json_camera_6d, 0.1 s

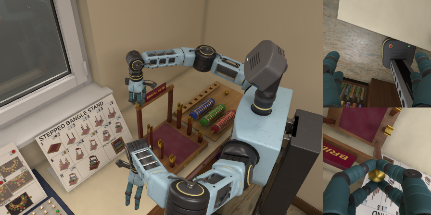R -108 -27 1313, 0 75 66, -29 64 -71, 0, tips 19 -7 130, 19 5 130, -19 7 130, -19 -5 129. L -75 301 1043, 0 75 67, 43 -60 67, 112, tips 19 66 131, 19 -66 131, -19 -66 131, -19 66 131. Base. Camera 1174, 0 -75 -66
{"right": {"position": [-0.108, -0.027, 1.313], "rotation": [0.957, 0.190, -0.219, -0.290, 0.637, -0.715], "gripper": 0.000, "thumb": [0.019, -0.007, 0.130], "index": [0.019, 0.005, 0.130], "middle": [-0.019, 0.007, 0.130], "ring": [-0.019, -0.005, 0.129]}, "left": {"position": [-0.075, 0.301, 1.043], "rotation": [-0.903, -0.284, 0.324, 0.431, -0.602, 0.673], "gripper": 0.112, "thumb": [0.019, 0.066, 0.131], "index": [0.019, -0.066, 0.131], "middle": [-0.019, -0.066, 0.131], "ring": [-0.019, 0.066, 0.131]}, "base": [0.000, 0.000, 0.000]}

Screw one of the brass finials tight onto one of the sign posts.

{"right": {"position": [-0.107, -0.027, 1.312], "rotation": [0.904, 0.281, -0.323, -0.428, 0.602, -0.674], "gripper": 0.000, "thumb": [0.019, 0.000, 0.127], "index": [0.019, -0.005, 0.125], "middle": [-0.019, -0.003, 0.125], "ring": [-0.019, 0.004, 0.125]}, "left": {"position": [-0.075, 0.301, 1.043], "rotation": [-0.903, -0.285, 0.323, 0.430, -0.601, 0.673], "gripper": 0.112, "thumb": [0.019, 0.066, 0.131], "index": [0.019, -0.066, 0.131], "middle": [-0.019, -0.066, 0.131], "ring": [-0.019, 0.066, 0.131]}, "base": [0.000, 0.000, 0.000]}
